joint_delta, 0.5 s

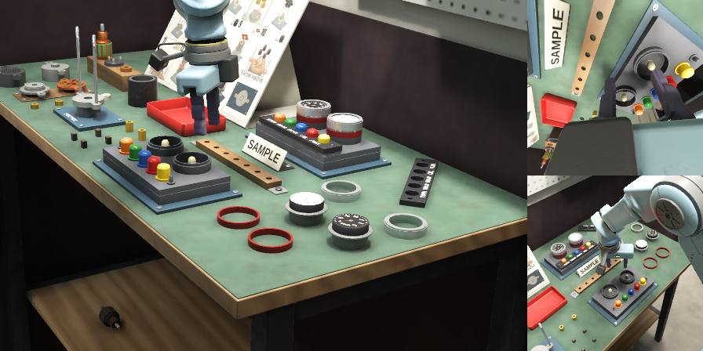R joints -12 32 -21 105 -2 47 26, 564 -35 93, 6 -8 -100, -77 -63 0, 46. Torso joints 502. Camera -80 -1146 496, 52 78 -36, 84 -55 3

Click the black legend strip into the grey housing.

R703594657308442508083500
